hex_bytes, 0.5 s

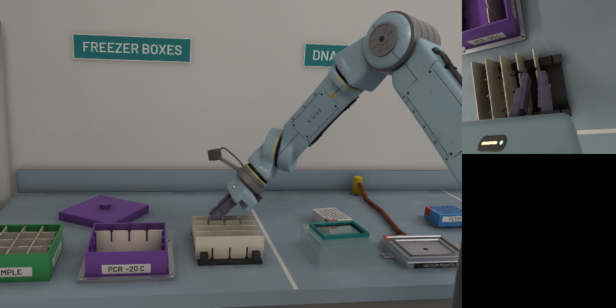R -17 362 1004, -69 71 -10, -14 0 99, 14. Camera 419, 1 23 97, 100 -4 0

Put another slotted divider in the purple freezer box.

7DF7F9822800800800FFF
